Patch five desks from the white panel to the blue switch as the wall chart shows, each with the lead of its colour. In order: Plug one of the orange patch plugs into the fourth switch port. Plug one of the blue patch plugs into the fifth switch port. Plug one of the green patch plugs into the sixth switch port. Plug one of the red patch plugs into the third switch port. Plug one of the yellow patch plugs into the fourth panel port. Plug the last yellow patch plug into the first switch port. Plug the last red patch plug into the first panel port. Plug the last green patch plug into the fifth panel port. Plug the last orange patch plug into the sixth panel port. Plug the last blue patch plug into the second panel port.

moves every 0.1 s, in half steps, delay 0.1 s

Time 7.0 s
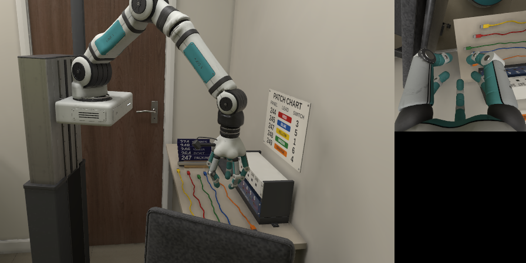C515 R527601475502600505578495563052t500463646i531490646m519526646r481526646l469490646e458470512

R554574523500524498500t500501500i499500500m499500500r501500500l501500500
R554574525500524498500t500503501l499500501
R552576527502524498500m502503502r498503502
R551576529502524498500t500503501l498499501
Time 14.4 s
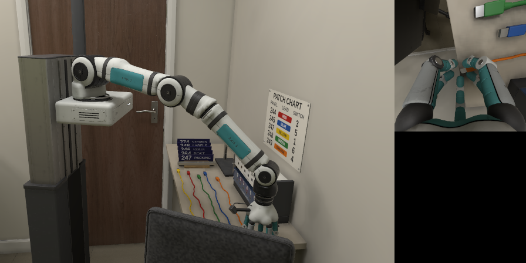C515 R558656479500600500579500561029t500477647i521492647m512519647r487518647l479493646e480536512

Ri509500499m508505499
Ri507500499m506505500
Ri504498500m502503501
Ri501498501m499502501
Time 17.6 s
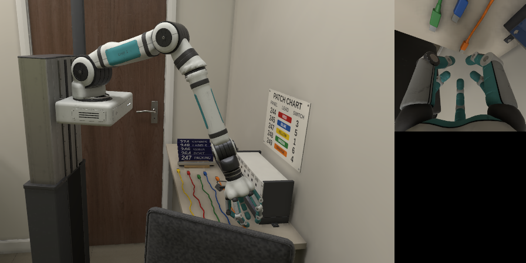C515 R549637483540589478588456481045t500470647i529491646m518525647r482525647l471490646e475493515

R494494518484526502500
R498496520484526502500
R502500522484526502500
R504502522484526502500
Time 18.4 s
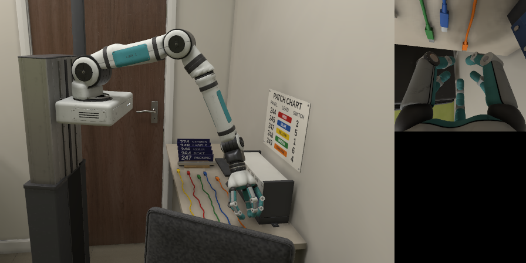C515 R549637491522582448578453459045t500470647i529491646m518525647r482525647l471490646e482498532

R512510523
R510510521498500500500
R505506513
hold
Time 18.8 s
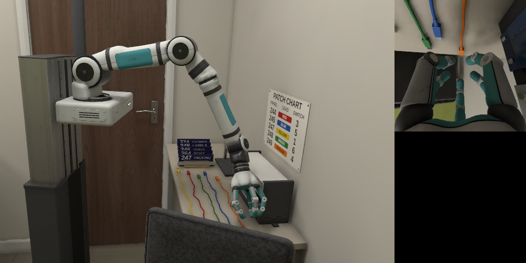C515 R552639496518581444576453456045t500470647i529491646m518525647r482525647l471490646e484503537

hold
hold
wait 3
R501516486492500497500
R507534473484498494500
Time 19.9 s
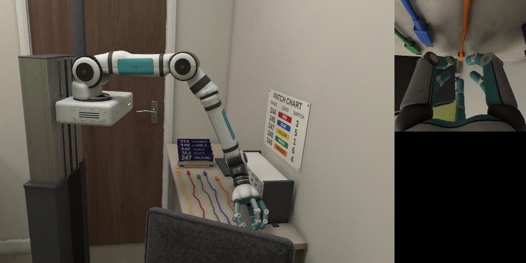C515 R554650488522572434575444464045t500470647i529491646m518525647r482525647l471490646e487516536

R501516490t500505500i496501500m497496500r503496500l504502500
R498508498t500505500m497496500r503496500
Rt500505500i496501500m497496500r503496500l505501500
R500502500i496501501r502497500l504501500
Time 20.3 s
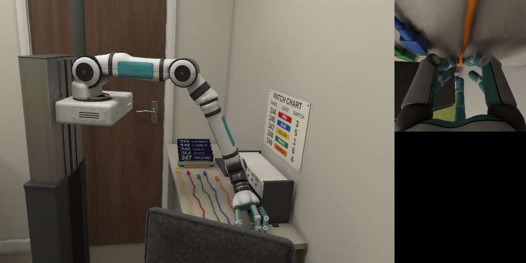C515 R555653486523571433574443465037t500474647i526492646m516521647r484522647l474492647e487522535

Rt500503499i497501499m497497498r502497498l504501499
Rt500506497i493502497m495493496r505493496l508502496
Rt500504498i495501497m496495497r504495497l505502497
Ri495500498
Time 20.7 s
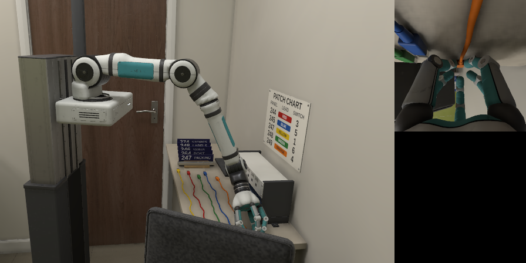C515 R555654486523571433574443465026t500478646i523494645m512516645r488517644l480493645e487523535

Rt500503499i495498498m498498499r502498499l502501499
Rt500505498i492499497m497496498r503496498l505501498
R496496498m497496498
R496478500t500505498i491499497m498496498
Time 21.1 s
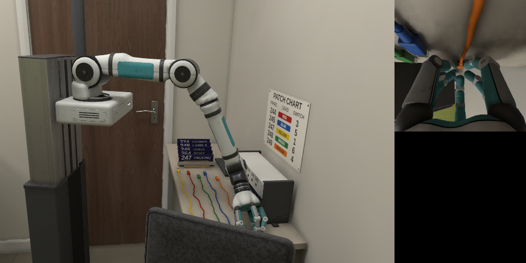C515 R555654486523571433574443465019t500480645i522495645m509513643r491513643l484495643e487523535

R496454502500496500500i491498497r501498499l502501499
R489442513500486502500
R476446524500474504500i492496497
R469460533499466506500t500505498i493499497
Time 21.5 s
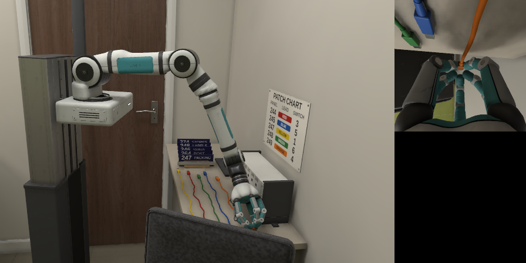C515 R553645488527571435577444470015t500480645i521497644m508510641r492511642l486496642e486514535

R464474537499462506500
R464486541499462506500
R464488541499464506500
R468490543499464506500
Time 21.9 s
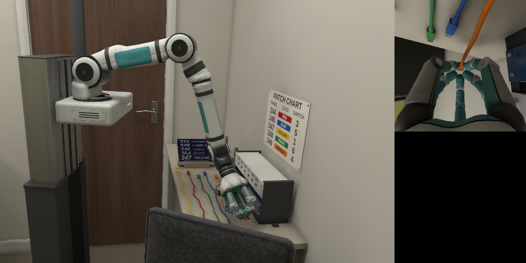C515 R547640497541572444584447493014t500482645i521498644m508510641r492511642l486496642e483501536

R472492543497462506500
R473494546497462506500
R475494548497462506500
R479494548498464504500
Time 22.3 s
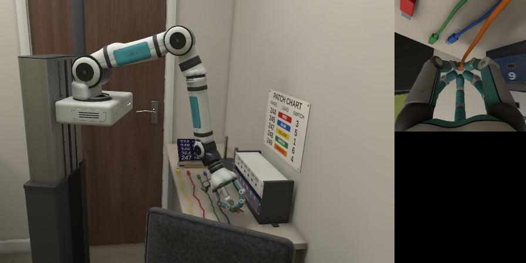C515 R541638507551573455585451518014t500482645i521498644m508510641r492511642l486496642e482495538

R481496548498464504500
R483498549497462506500
R485496549496462504500
R487496549496462504500t500505497i490498496m498498499r502498499l503501499
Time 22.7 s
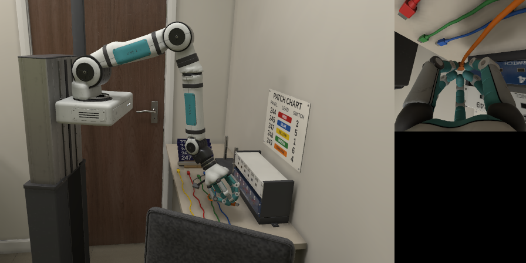C515 R538638518559574468579455542014t500482645i521498644m508510641r492511642l486496642e480492539

R487498551498462504500t500503498i493497497m499500500r500499500l501500500
R489498551498462504500
R489498549496462504500
R491496549496462504500
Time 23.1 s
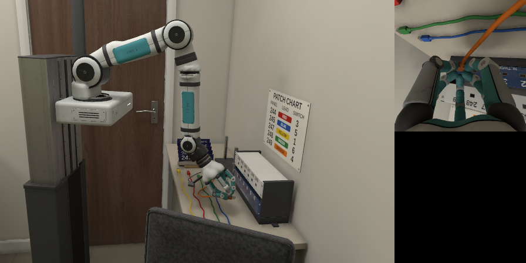C515 R536638529564575483565458563013t500481644i520499643m507509641r492510642l488496641e480490541

R493498552496462502500
R503498549496464502500t500504498i493497498r501500500
R514502546496464502500
R532504537496468502500
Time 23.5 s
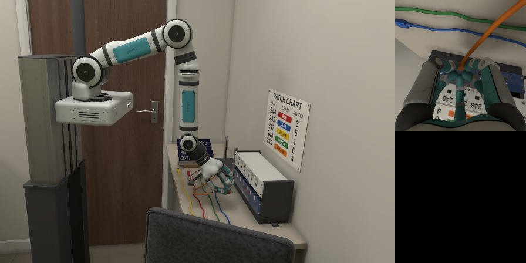C515 R536637541565576498546462580013t500481644i520499643m507510641r492510642l487496642e480489542

R546510527496476502500m500499500
R545510514498486500500
R533508507500494500500m500500501
R520502502
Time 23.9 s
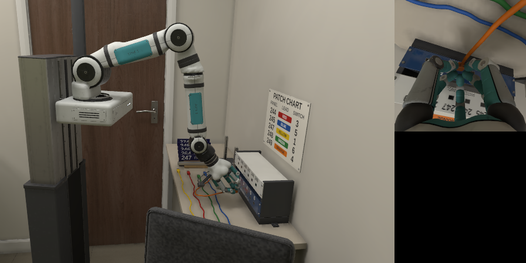C515 R544640546564576506534465587013t500481644i520499644m507509642r492510642l487496642e481492543

R508498501m500501500
hold
hold
hold
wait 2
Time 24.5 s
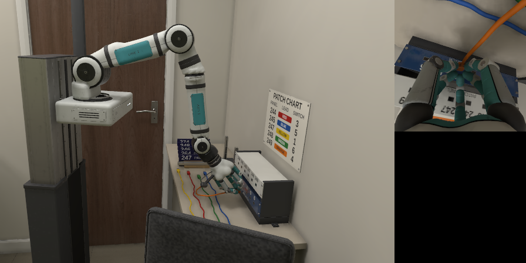C515 R546640547564576506534465587013t500481644i520499644m508510642r493510642l487496642e481493544

hold
R506504501506502503500
R512508501509504507500
R514508499507506509500
R510504499507506507500
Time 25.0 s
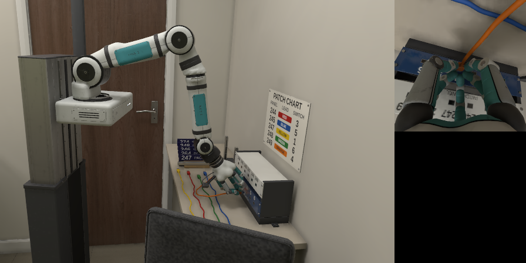C515 R548642547562578508537462585013t500481644i520499644m508510642r493510642l487496642e482494543

R508500501
R506500501
R506498501
R506498501
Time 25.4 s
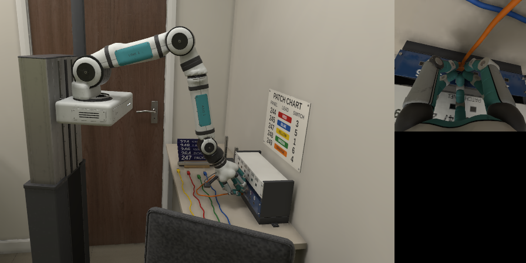C515 R550642548560579509539461583013t500481644i520499644m508510642r493510642l487496642e482495543

hold
R502498500
hold
Ri493497497m499499499r500499499
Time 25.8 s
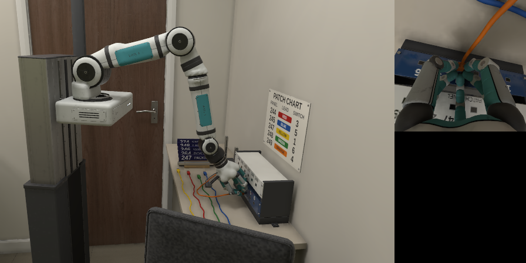C515 R551642548560579509539461583013t500481644i519499644m508510642r493510642l487496642e482495543

Rt500506497i491498496m497497498r502498498l503501498
Rt500503499i494496498m499500500r500501500l499500500
Rt500505498i493497498m499499500r501499500l501501500
Rt500504499i494496499m500500501r500500501l499500501
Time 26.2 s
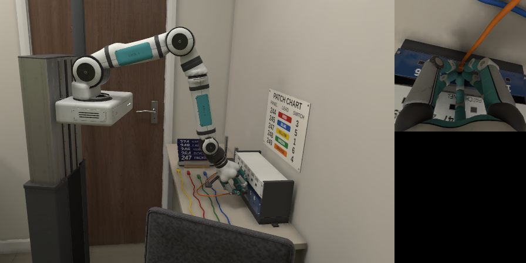C515 R551642548560579509539461583012t500481645i519499643m507509641r493509641l488496641e482495543

R502498498t500506497i491497497m498498499r501498499l502501499
R504498498i492497497m499499499r501499499l501501499
Rt500507496i490498495m497497497r502498498l503502498
Rt500509495i488498494m496496496r503496497l505502497
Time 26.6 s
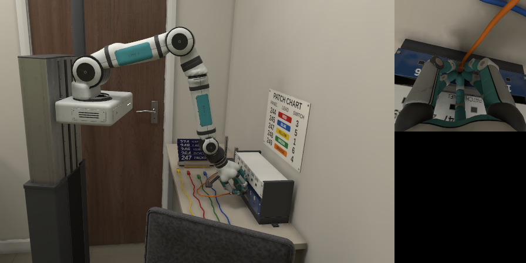C515 R551642548560579509539461583011t500482645i519500644m507508642r494509641l488496641e482496543

Rt500510495i486499493m495494495r504495496l507503496
Rt500511494i484499492m494493494r505493495l508503495
Rt500514492i480500489m492490491r507490492l511505492
R504498498500498498500t500516491i477500487m490487489r509488490l512506491
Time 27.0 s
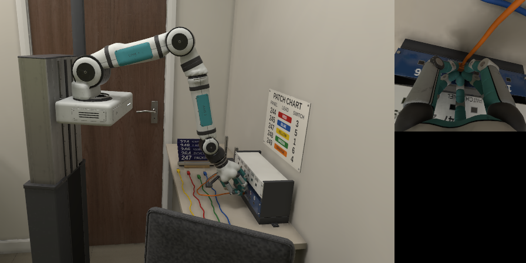C515 R552642548560579509539461583008t500483644i518501643m507508641r495508640l492496639e482496543

R506498499499494494500t500517490i476500486m489486488r509487489l513507490
R506500499499492488500t500517490
R508500499500492484500
R510500499502492482500
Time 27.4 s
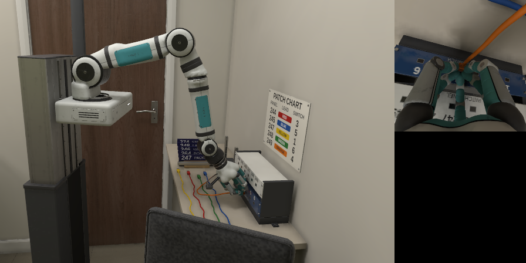C515 R552642548564576511534460585006t500484644i517502642m506508641r496506639l493495639e483497543

R510498499504492484500
R512498499503494486500
R516498500501498490500
R518496502501500494500i477498487r508490491
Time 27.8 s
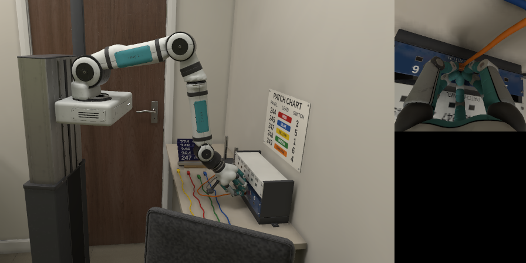C515 R553643548570570515526456586006t500484644i517502642m507508641r496505639l493494639e483500540

R520496502
hold
Ri477500486
hold
R512498501500500498500
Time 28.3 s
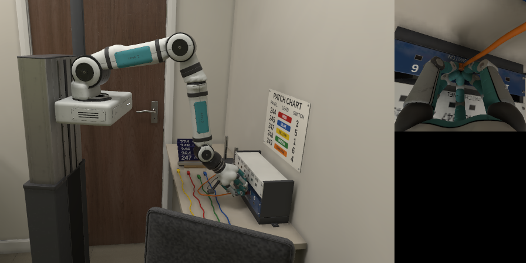C515 R554642548571569515525455586006t500484644i517503642m507508641r496505639l494494639e484501540

hold
Rt500514492i482502489m491488490r506492493l510507493
R510498501t500506498i492500497m496495497r502497498l504503498
R508498499t500499500i500499500m501500500r500501500l499500500
R506498499i500499500m500501500
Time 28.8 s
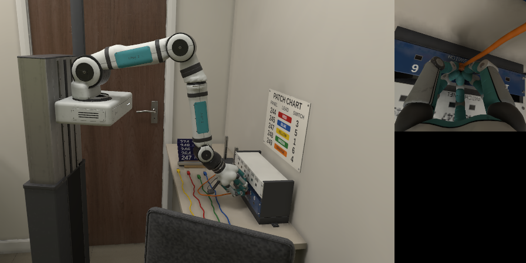C515 R554642548571569515525455586006t500483645i517503643m507508641r496505639l494494639e484501540

R504498498t500499499i500499499m500501499r499501499
R500498500i499499499m500500499r498502501l499501500
Rt500498499i501499499m501501499r497504501l498500500
R498496498t500493501i505495501m505507502r491512505l491499503
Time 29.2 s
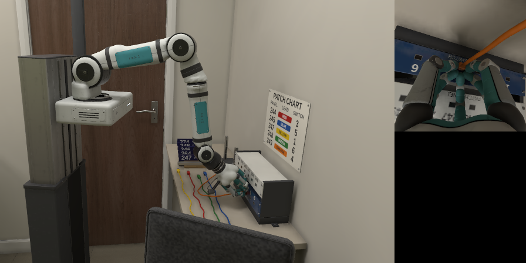C515 R554642548571568515525455586009t500481644i520503643m508510642r497505637l492492639e484501540

R496494498t500488501i508494502m507511503r485520508l485498505
R492490497t500490502i509494503m507511504r482524510l484499506
R492484497t500495501i507490503m506509503r481526509l487499504
R492478497t500499501i503493502r481524508l492499503
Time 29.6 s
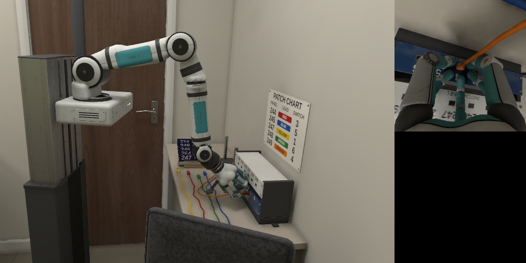C515 R552642548571569515525455586033t500470646i528497645m515520645r490516642l478491644e483500540

R488472497r480523507l495499502
R473468491500506500500m501502501r481520505
R457468486502514502500
R455478484502524504500r490508502l499500500
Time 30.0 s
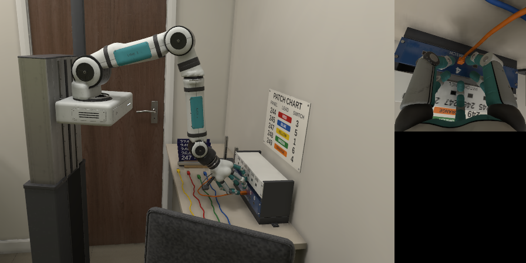C515 R547637546572569513527455585053t500470646i529491647m518524646r474536649l472490647e482495540

R462492482503534506500r505493499
R472500483503538506500r511486498
R477504484503538506500r512486497
R480506482503538506500r508491498
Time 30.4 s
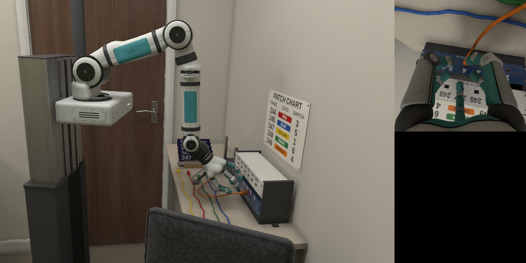C515 R540635542570571498548455575051t500470647i529491647m518525646r476531648l471490647e480490543

R482508478503538506500
R484506476504538504500
R486504475506538505500
R488502475506538505500
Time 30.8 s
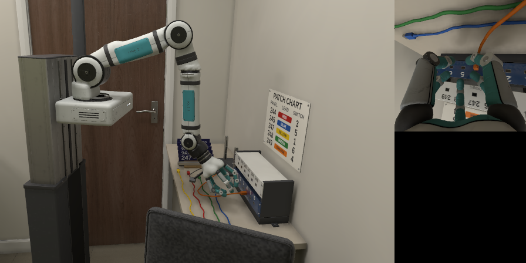C515 R537637537564574482569455557045t500470647i529491647m518525646r482525647l471490647e480490548

R493498473506538505500
R495496473506538505500
R497494472506538505500
R497494472506538503500
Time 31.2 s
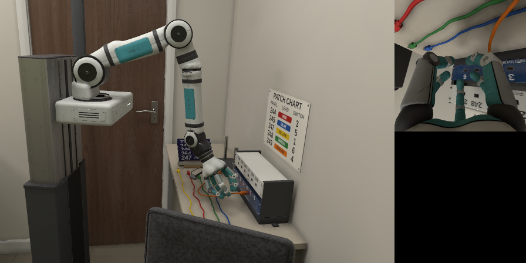C515 R535637532554578468583456534045t500470647i529491647m518525646r482525647l471490647e480489550

R499492470506538503500
R499490472506536503500
R501490472506536503500
R501490472506538503500
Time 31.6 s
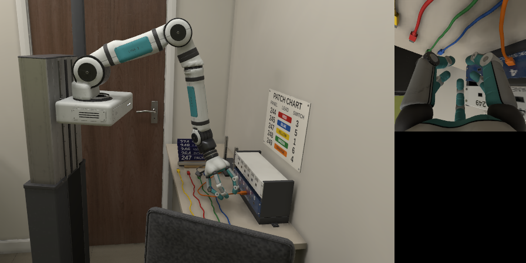C515 R535636526543580459590456508045t500470647i529491647m518525646r482525647l471490647e479488550

R503488470506538501500
R503488470508538501500
R501488470508538501500
R503490470506538501500
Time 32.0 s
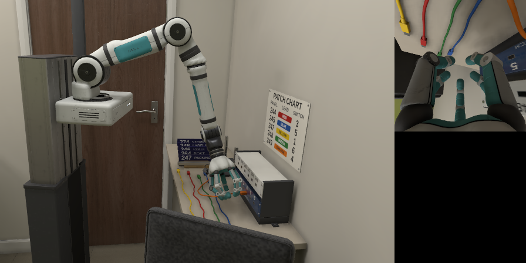C515 R536634520530583453588457481045t500470647i529491647m518525646r482525647l471490647e479487549

R503492470506538499500
R501496470506538499500
R501498470506536499500
R503506470506532499500
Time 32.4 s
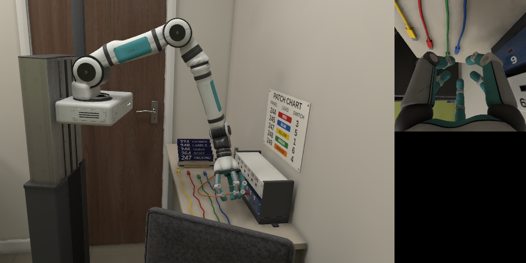C515 R536633513516585450579458455045t500470647i529491647m518525646r482525647l471490647e479488546

R503516470506528499500
R500524476504518500500
R499526486
R499516492
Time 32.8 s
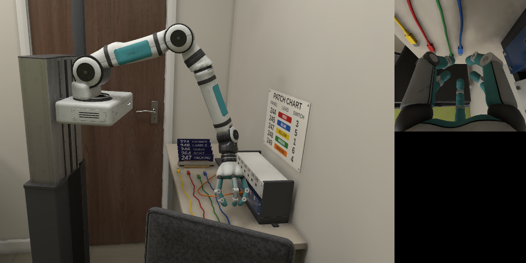C515 R537637508508587451570460441045t500470647i529491647m518525646r482525647l471490647e481493542

R496506496
R498500498500500498500
hold
hold
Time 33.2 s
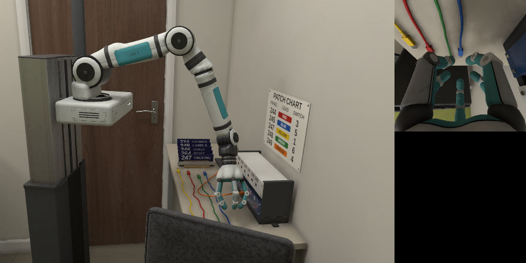C515 R537639508508587451570460441045t500470647i529491647m518525646r482525647l471490647e482495541

R498498500
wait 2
R499508494492500499500
R499520488484500498500
R499530486476500496500
R500534482473500493500
